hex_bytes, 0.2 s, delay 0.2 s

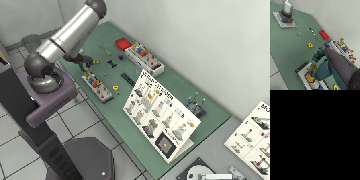R -336 920 1008, 1 100 3, 44 -3 90, 34, tips 15 23 124, 24 72 126, 6 71 125, -10 40 66, -21 39 60. Base. Camera 1009, 0 75 66, 100 0 0

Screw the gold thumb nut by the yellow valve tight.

7FA7FD8007FF82C2D3A61800800800800800800800800800800800800800800800800800800
